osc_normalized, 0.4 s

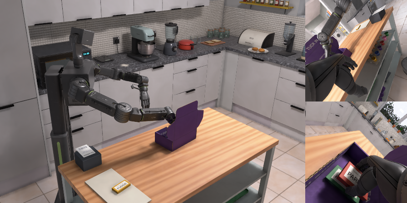R 679 -168 65, 0 0 -100, 75 67 0, 49, tips 13 8 104, 17 70 105, 4 70 105, -10 70 102, -24 68 92. L 472 103 119, 0 -6 -100, -13 99 -6, 60, tips 13 -3 105, 18 -75 105, 4 -75 105, -11 -76 102, -23 -75 91. Base. Camera 407 -1912 1107, 6 90 -42, 100 -6 1

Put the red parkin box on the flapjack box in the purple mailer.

[0.000, -0.003, -0.121, 0.000, 0.000, 0.000, -0.21, 0.001, -0.092, 0.007, 0.001, 0.044, 0.005, -0.003, 0.027, 0.002, -0.001, 0.014, 0.001, 0.000, 0.000, 0.000, 0.000, 0.000, 0.000, 0.000, 0.000, 0.000, -0.48, 0.000, 0.000, 0.000, 0.000, 0.000, 0.000, 0.000, 0.000, 0.000, 0.000, 0.000, 0.000, 0.000, 0.000, 0.000, 0.000, 0.000, 0.000]
